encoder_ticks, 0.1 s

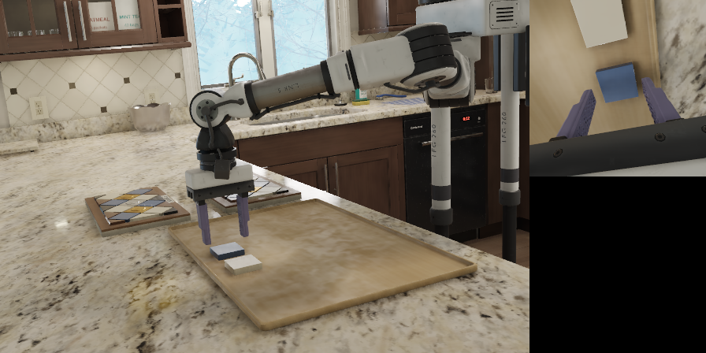R joints -43 103 103 83 75 79 -121, 825 31 45, 0 0 -100, 100 -10 0, 60. Torso joints 688. Base. Camera 1201 925 348, -45 -87 -21, -88 48 -9
1557,3219,3218,2991,2906,2951,667,60,688,0,0,2048

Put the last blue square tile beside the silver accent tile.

1560,3215,3223,2989,2910,2947,667,60,688,0,0,2048
